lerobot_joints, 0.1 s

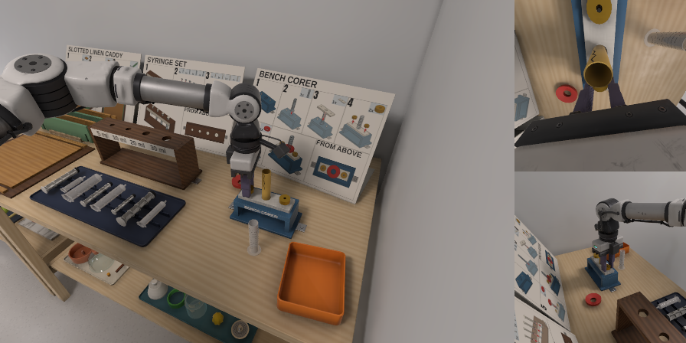R joints -11 104 103 82 74 80 12, 753 -287 84, 0 0 -100, -99 -16 0, 25. Torso joints 659. Base. Camera 272 -501 529, 74 29 -60, 36 -93 -1
{"j1.pos": -10.5, "j2.pos": 104.3, "j3.pos": 102.7, "j4.pos": 82.0, "j5.pos": 74.0, "j6.pos": 80.1, "j7.pos": 12.4, "grip.pos": 23, "t1.pos": 659.2, "forward.pos": 0.0, "left.pos": 0.0, "turn_left.pos": 0.0}

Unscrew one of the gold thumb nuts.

{"j1.pos": -10.1, "j2.pos": 105.7, "j3.pos": 104.5, "j4.pos": 82.0, "j5.pos": 72.2, "j6.pos": 78.0, "j7.pos": -15.5, "grip.pos": 17, "t1.pos": 659.1, "forward.pos": 0.1, "left.pos": 0.0, "turn_left.pos": 0.0}
